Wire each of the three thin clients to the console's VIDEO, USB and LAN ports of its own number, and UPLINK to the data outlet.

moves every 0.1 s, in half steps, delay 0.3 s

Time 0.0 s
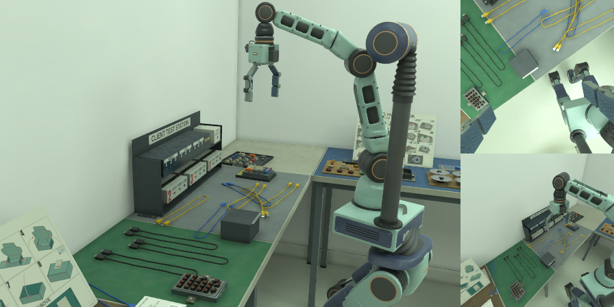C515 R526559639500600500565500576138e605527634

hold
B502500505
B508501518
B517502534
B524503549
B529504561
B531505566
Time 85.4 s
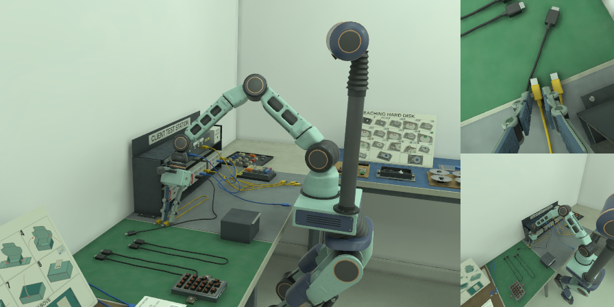C515 R442675654483593467412500547021e524557690

hold
hold
hold
hold
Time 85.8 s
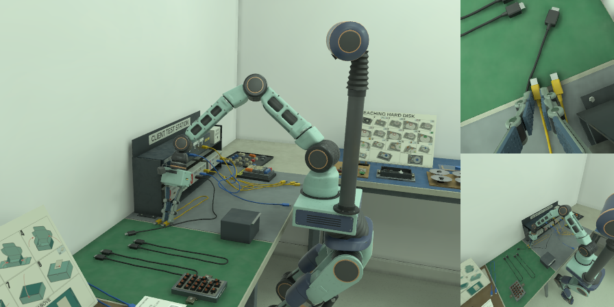C515 R442675654482593467412500547013e524557690

R504484500
R511470497500504500500
R521464495501512498500
R531466493501520498500
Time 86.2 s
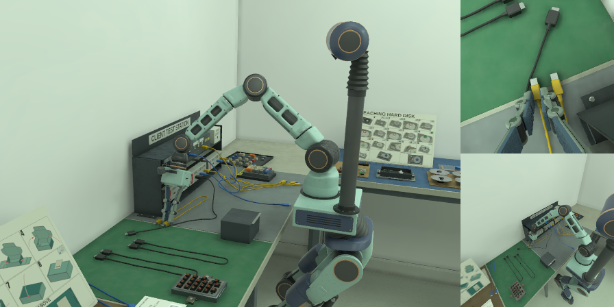C515 R442675654482593467412500547013e524557690

R548468491500534500500
R565468488500548500500
R576468492500558500500
R579472500501564498500
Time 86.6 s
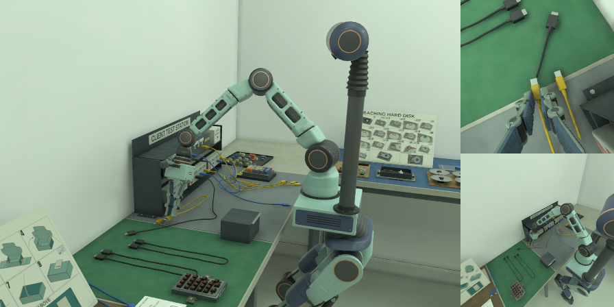C515 R446668653480593469416500554013e530549687

R578476511499566497500
R576478519499564497500
R574480527501562498500
R571482532500560500500
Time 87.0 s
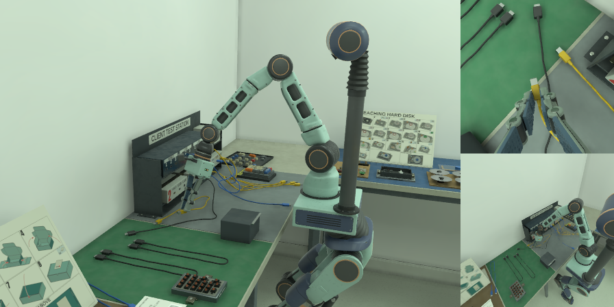C515 R462661651468592480445499584013e547535675

R566486550500558500500
R560488572501552498500
R551490594501548498500
R540490611501542498500
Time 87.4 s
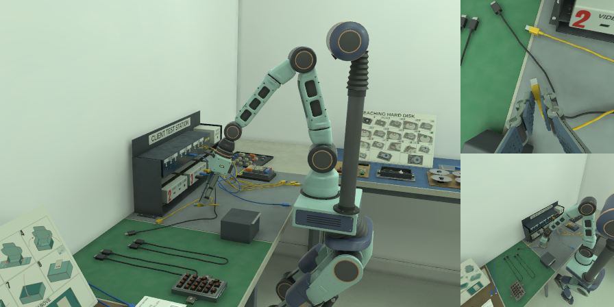C515 R478656657461592495489500599013e564527662

R513494619501530498500
R485500621501520498500
R451506612
R428510600
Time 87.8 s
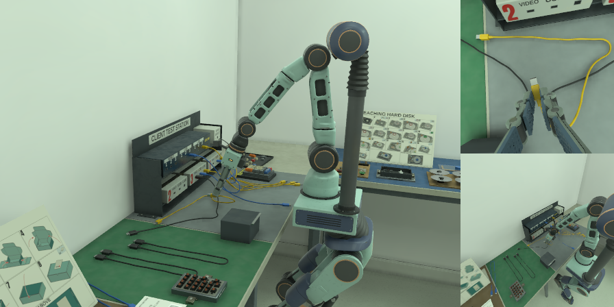C515 R489654675462592509524501597013e575525661

R409516579
R406520555
R425518531
R452512514
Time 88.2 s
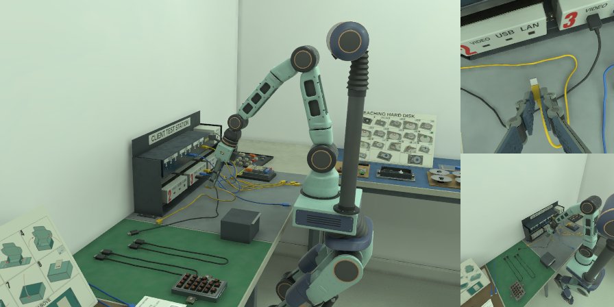C515 R480655699464593512533501594013e563528668

R478504504501500503500
hold
R498500499
hold
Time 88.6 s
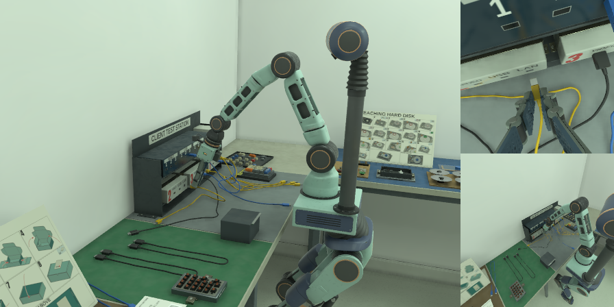C515 R465658708465593512533500594013e549533674

hold
hold
hold
hold
R498498499
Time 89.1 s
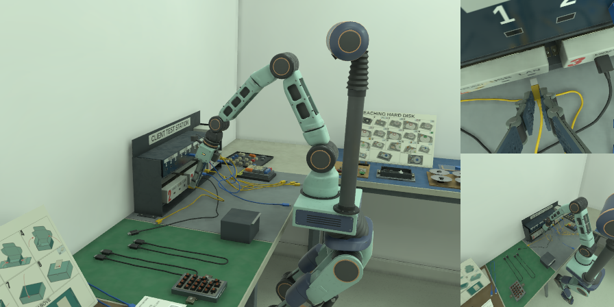C515 R464658708464592512533500594013e548534674

R494496499497500501500
R490496502
R491500504
R488500505
R488498505
R488498505
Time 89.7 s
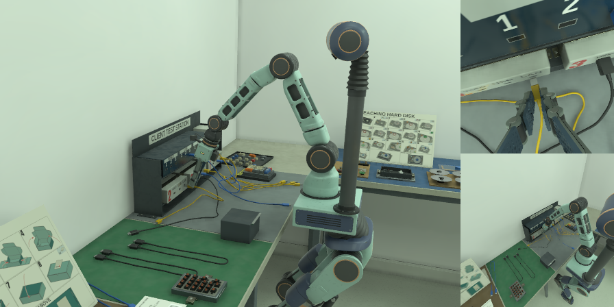C515 R463658708464592511533501594013e548534674

R487500504
R484500505
R484498505
R480498508
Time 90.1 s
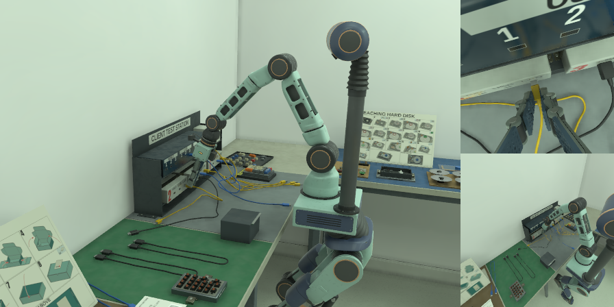C515 R461658709464593511533501594013e547535675

R478498509
R475498509
R473498509
hold
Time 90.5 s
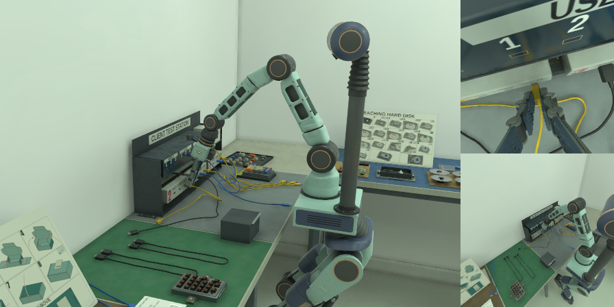C515 R460658709465593511533501594013e545535675

hold
R492498503503500506500
R506498497
R509498496
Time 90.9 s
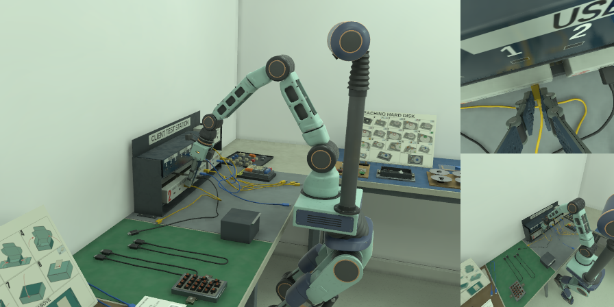C515 R459658710466593510533502594013e544536676

hold
hold
R501498498500500500500
hold
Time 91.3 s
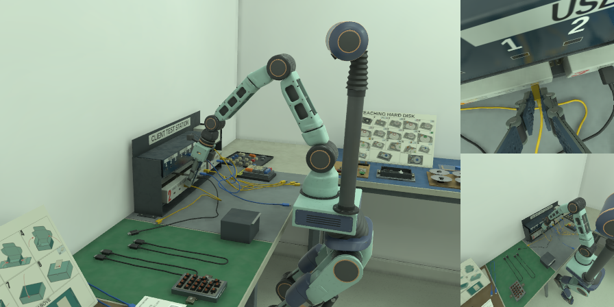C515 R459658709463592512533501594013e546535675

hold
R503498499
R500500500
hold
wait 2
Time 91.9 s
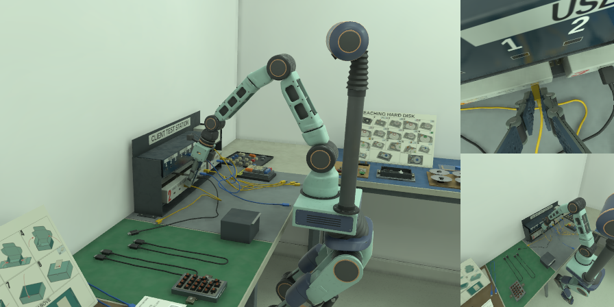C515 R459658709463592512533501594013e546535675

R500500500500500500510
hold
hold
hold
hold
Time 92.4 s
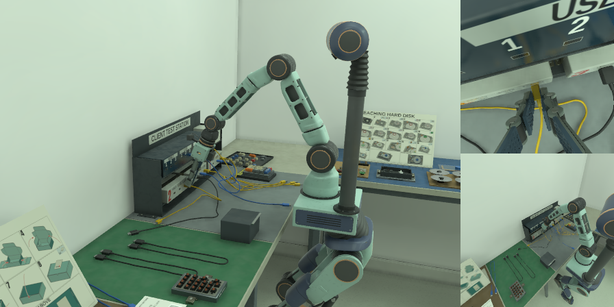C515 R459658709463592512533501594017e546535675

R508490497
R520476492498500499500
R535460484499492497500
R550444478498482495500
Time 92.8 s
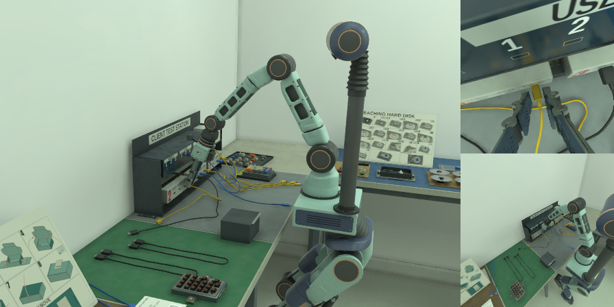C515 R459658709463592512533501594023e546535675

R559430468498468490500
R566418455498452486500
R562418442498442481500
R552420435499436479500
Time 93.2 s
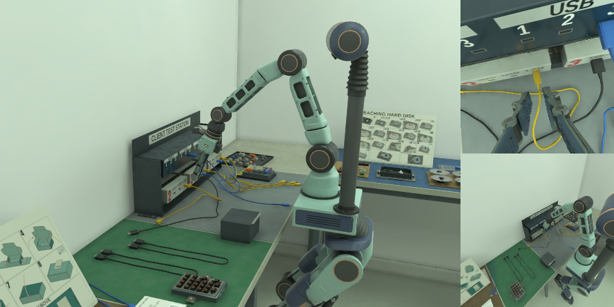C515 R468648706465593508525501597023e555531672

R535430428502434479500
R520438422506434480500
R497454415507436481500
R471470413508436484500
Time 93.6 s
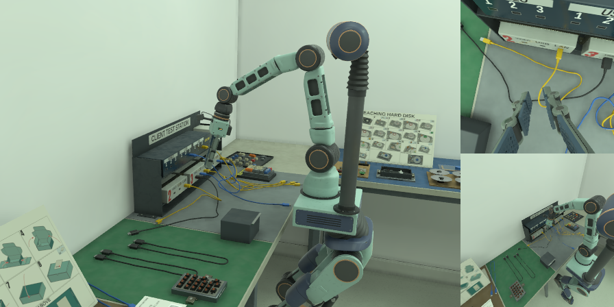C515 R481629691478597495476500597023e572526666

R441496418508436484500
R421518423512436486500
R411538438513444489500
R410548451511454492500
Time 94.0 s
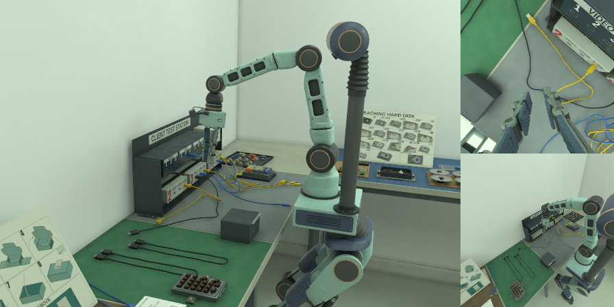C515 R477622675491599494438499579023e569526665

R412558461506470497500
R413566468502486501500
R416578475
R415592481
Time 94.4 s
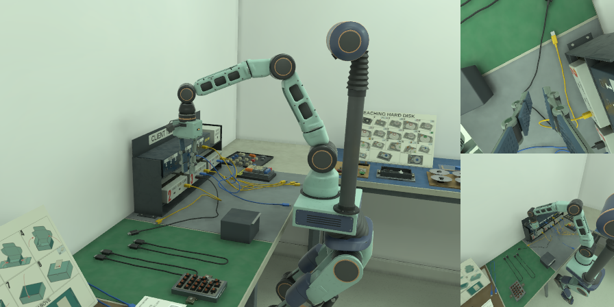C515 R458630662501600501413501549023e545535667

R426600486
R441604492
R463586497
R480562499
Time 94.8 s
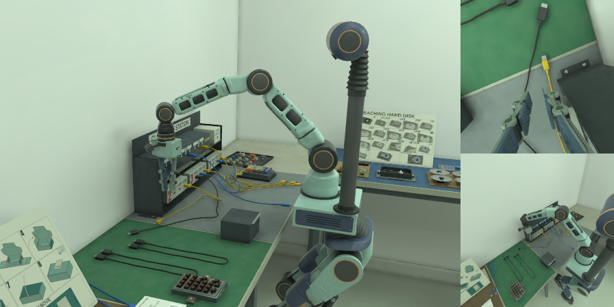C515 R440648657502600502411501546023e525549667

R493532501
R499512502
hold
hold
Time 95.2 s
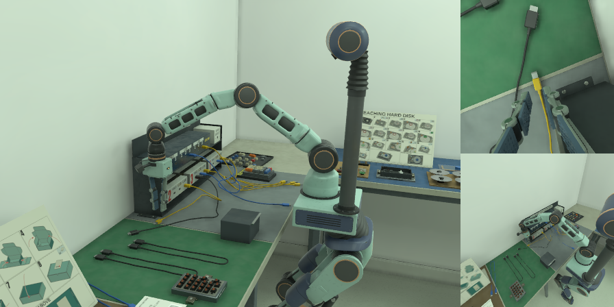C515 R434664656501600502411500546023e514561666

hold
hold
R499510502
R501522503
R503534504
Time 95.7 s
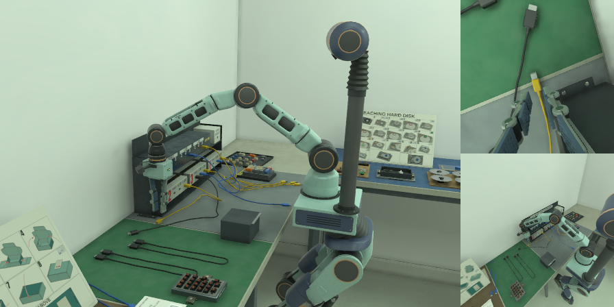C515 R434665656500600502411500547023e514561666

R501536503
R501534503
R499526502
R500520500
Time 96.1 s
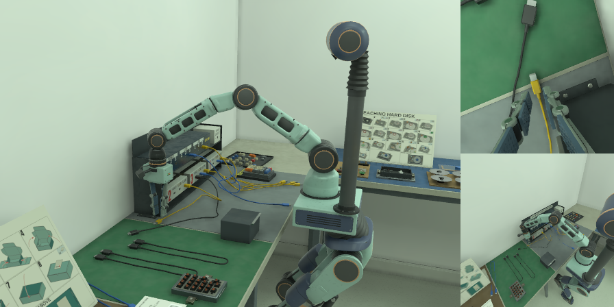C515 R434670657501600502411500547023e513562666

R500516500
R500510500
R500504500500502500477
hold
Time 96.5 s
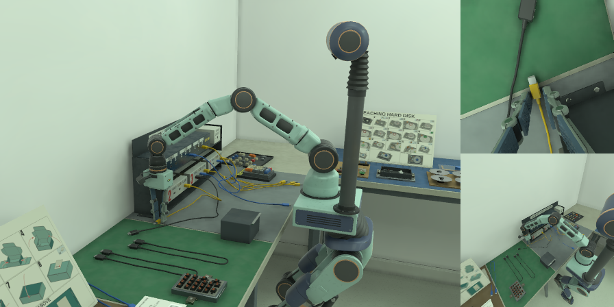C515 R434676657501600502411500547023e511565666

R500500500
hold
hold
hold
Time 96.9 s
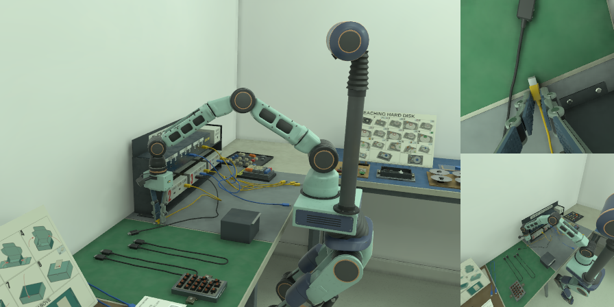C515 R434677657501600502412500547013e511565666

hold
hold
R504486497
R512470495500502500500
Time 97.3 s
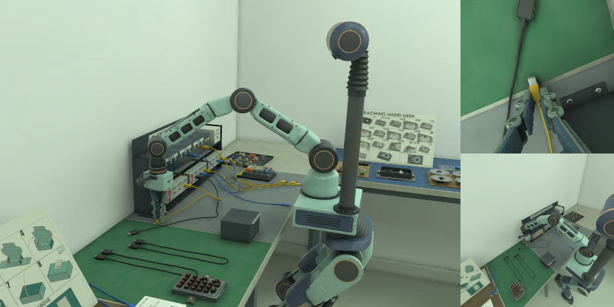C515 R434677657501600502412500547013e511565666

R531454491500510500500
R551446488501520498500
R574438489501532498500
R591436489499542497500
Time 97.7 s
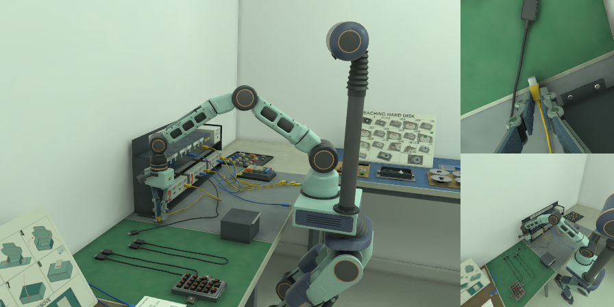C515 R436672656500600502413500549013e512563666

R602432503499550497500
R604432520500556496500
R602436542500560496500
R596442559500558496500
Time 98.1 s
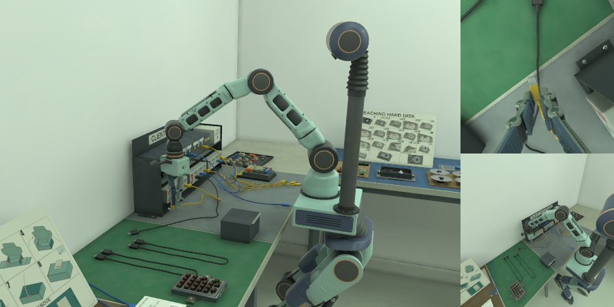C515 R452659654500600501428500570013e526548664

R589446571500558496500
R586448578500558496500
R577452587500554496500
R567458598500548496500
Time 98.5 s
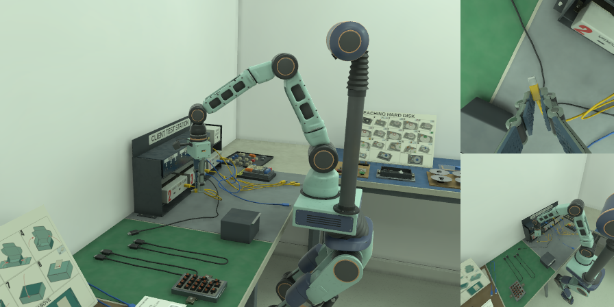C515 R474645664502600500464500593013e547533664

R554462609502544496500
R547468614502540496500
R540470618502536496500
R533476619501530498500
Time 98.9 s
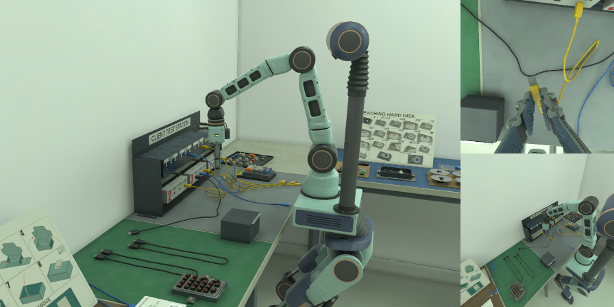C515 R489636683503600499502501600013e563527665

R520480623501524498500
R510486624501518498500
R496494626503510499500
R483500624503504499500
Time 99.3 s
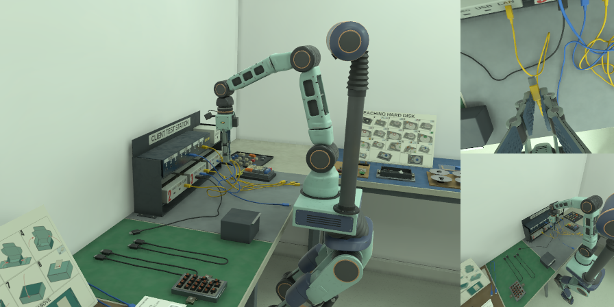C515 R498629708504600498527501596013e566527668

R460506617
R440512607502500501500
R425518585
R418522559
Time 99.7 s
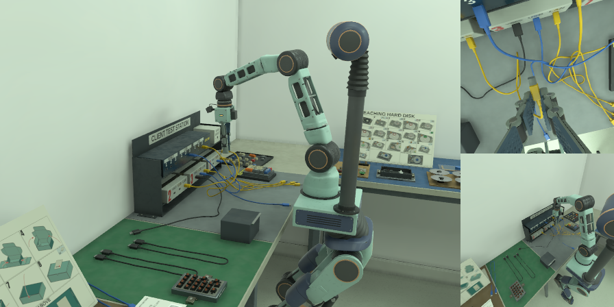C515 R496628736506600497534501594013e556531679

R431518534
R452512518
R478504507
hold
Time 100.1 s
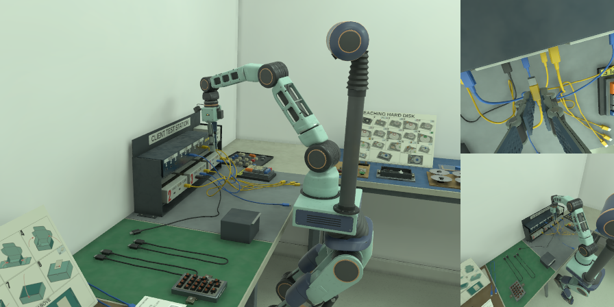C515 R480632752506600498534500594013e540544693

hold
hold
R496498498501500503500
R494496499503502506500
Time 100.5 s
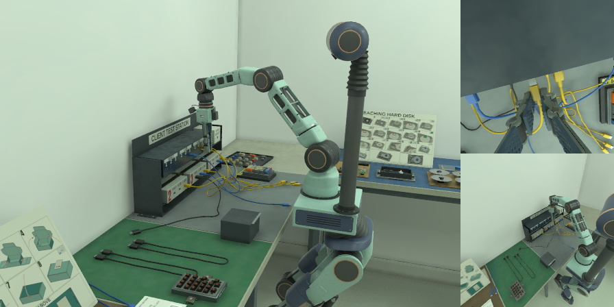C515 R476633754505600498533500594013e536549696

R491496500505502507500
R490498502
R489500503
R489502503
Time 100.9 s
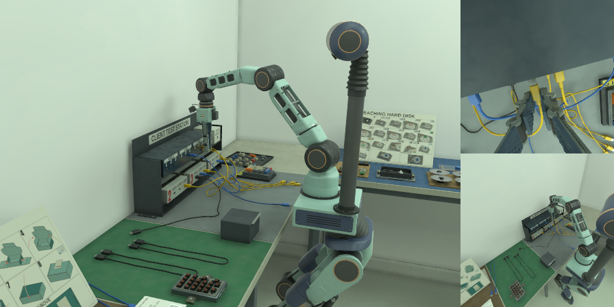C515 R476633754502600500534499594013e537547695

R489500503
R489500503
R487500504
R487500504
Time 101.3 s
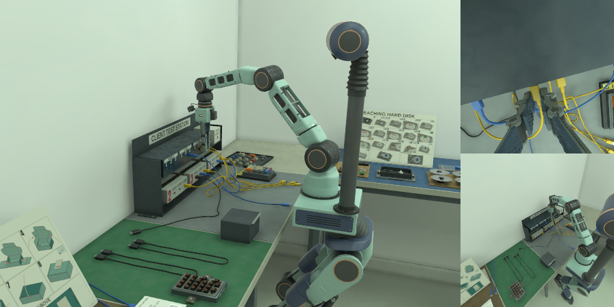C515 R473633755501600501534499594013e537548695

R487500504
R484500505
R480498508
R478498509
